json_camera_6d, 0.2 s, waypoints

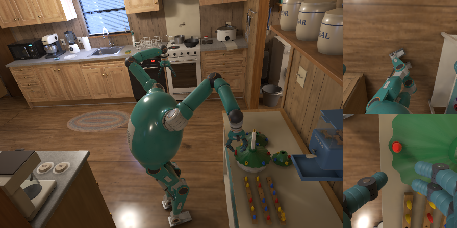R 373 200 1240, 20 80 57, 98 -15 -13, 30, tips 0 -23 145, 12 25 146, -12 21 146. L -39 -339 1942, 11 84 53, 98 -2 -18, 126, tips 0 75 145, 12 -74 147, -12 -74 147. Base. Camera 1000, -12 -84 -53
{"right": {"position": [0.373, 0.200, 1.240], "rotation": [0.019, -0.583, 0.812, 0.979, -0.154, -0.134], "gripper": 0.030, "thumb": [0.000, -0.023, 0.145], "index": [0.012, 0.025, 0.146], "middle": [-0.012, 0.021, 0.146]}, "left": {"position": [-0.039, -0.339, 1.942], "rotation": [0.144, -0.537, 0.831, 0.983, -0.019, -0.183], "gripper": 0.126, "thumb": [0.000, 0.075, 0.145], "index": [0.012, -0.074, 0.147], "middle": [-0.012, -0.074, 0.147]}, "base": [0.000, 0.000, 0.000]}

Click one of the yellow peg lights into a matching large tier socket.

{"right": {"position": [0.382, 0.235, 1.206], "rotation": [0.023, -0.567, 0.823, 0.985, -0.130, -0.118], "gripper": 0.030, "thumb": [0.000, -0.024, 0.146], "index": [0.012, 0.023, 0.146], "middle": [-0.012, 0.023, 0.147]}, "left": {"position": [-0.038, -0.338, 1.941], "rotation": [0.144, -0.537, 0.831, 0.983, -0.018, -0.182], "gripper": 0.126, "thumb": [0.000, 0.075, 0.145], "index": [0.012, -0.074, 0.147], "middle": [-0.012, -0.074, 0.147]}, "base": [0.000, 0.000, 0.000]}
